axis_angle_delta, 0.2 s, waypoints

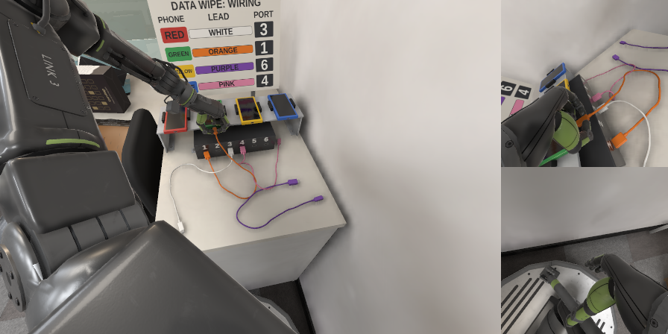R 43 -219 411, 13 57 -81, 9 -82 -57, 96, tips 15 -12 123, 21 106 124, 4 106 125, -13 107 122, -28 104 102. L 435 450 985, 2 -4 -100, -74 67 -4, 3, tips 18 -33 108, 19 -56 108, 7 -45 63, -10 -43 56, -22 -42 51. Base. Head 37 50. Camera 81 46 1434, 52 38 -77, 60 -80 0

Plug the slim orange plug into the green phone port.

right position: 0.0 0.0 0.0; rotation: -0.98 0.18 -0.06 0.1; thumb: 0.0 0.0 0.0; index: 0.0 0.0 0.0; ring: 0.0 0.0 0.0
left position: 0.3 0.4 0.0; rotation: 0.75 -0.23 0.61 0.1; gripper: 0.0; thumb: 0.0 -1.7 -1.0; index: 0.5 2.1 -1.7; middle: 0.0 0.0 0.0; ring: 0.0 0.0 0.0; little: 0.1 0.1 0.0
base: 0.0 0.0 0.0
